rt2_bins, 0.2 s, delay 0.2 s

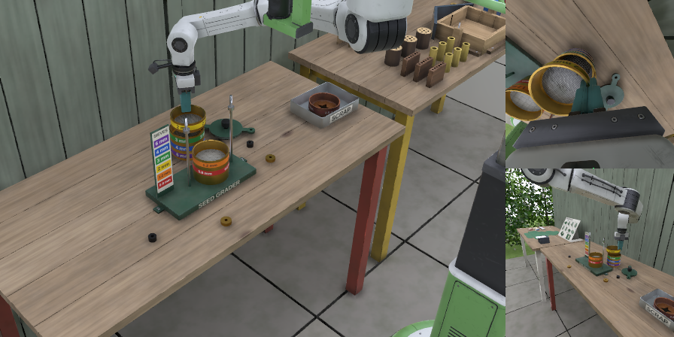R 897 94 142, 1 0 -100, 84 -54 0, 4. Base. Camera -408 1129 1201, 55 -56 -62, -71 -71 1

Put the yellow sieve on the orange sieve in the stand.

0 101 137 132 127 127 139 254 128 128 128
